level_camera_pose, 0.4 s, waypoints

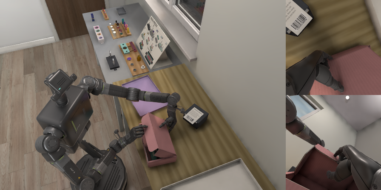R -15 1259 771, 94 17 30, 16 -99 5, 33, tips 15 17 124, 14 87 124, 6 44 75, -10 41 65, -22 39 59. L 122 1299 804, -62 55 -56, -59 -79 -12, 66, tips 15 9 124, 15 -101 125, 7 -44 74, -10 -40 66, -22 -39 59. Base. Camera 2304, -2 76 65, 100 2 0
R496815443594517530516401505033t500500500i500500500m500500500r500500500l500500500 L531825451438555444441421488066t500500500i500500500m500500500r500500500l500500500 B500500500

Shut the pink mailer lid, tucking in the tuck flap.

R494819442585546527543411514025t500499500i501484501m501500500r500500501 L529826451445563445432428486065i500503501
